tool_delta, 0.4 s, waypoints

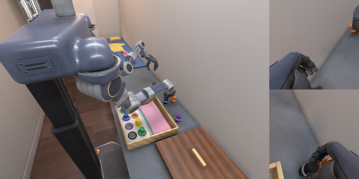R 252 692 744, 0 100 0, 51 0 86, 22, tips 15 28 124, 24 66 125, 7 65 125, -9 40 59, -21 40 53. L 153 573 1010, 0 100 0, -100 0 6, 36, tips 15 -22 124, 21 -72 125, 4 -72 125, -13 -72 122, -27 -74 109. Base. Camera 750, 0 63 78, 100 1 0

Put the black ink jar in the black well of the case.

R500500500500500500485t501511497i499493498m500494498r499501497l500501498 L500500500500500500559t500533499i502466499m502469501r502534456l507537469
